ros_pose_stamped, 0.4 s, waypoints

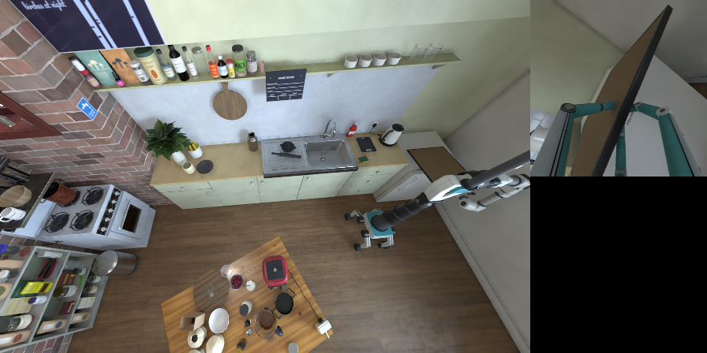R 232 -576 58, 91 -34 -25, -24 6 -97, 8, tips 0 -13 197, 4 8 196, -4 8 196. Base. Camera -462 1318 1698, 50 -1 -87, -8 -100 -4
pose: {position: {x: 0.2322, y: -0.5759, z: 0.0579}, orientation: {x: -0.460, y: 0.643, z: -0.509, w: 0.342}}
gripper: {position: 0.0082}
thumb: {thumb_x: 0.0000, thumb_y: -0.0132, thumb_z: 0.1975}
index: {index_x: 0.0040, index_y: 0.0082, index_z: 0.1963}
middle: {middle_x: -0.0039, middle_y: 0.0083, middle_z: 0.1962}
base: {forward: 0.0000, left: 0.0000, turn_left: 0.000}

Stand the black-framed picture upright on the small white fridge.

pose: {position: {x: 0.2361, y: -0.5752, z: 0.0576}, orientation: {x: -0.461, y: 0.643, z: -0.508, w: 0.341}}
gripper: {position: 0.0201}
thumb: {thumb_x: 0.0000, thumb_y: 0.0098, thumb_z: 0.1885}
index: {index_x: -0.0170, index_y: -0.0099, index_z: 0.1843}
middle: {middle_x: 0.0170, middle_y: -0.0098, middle_z: 0.1842}
base: {forward: 0.0995, left: 0.0001, turn_left: 0.001}
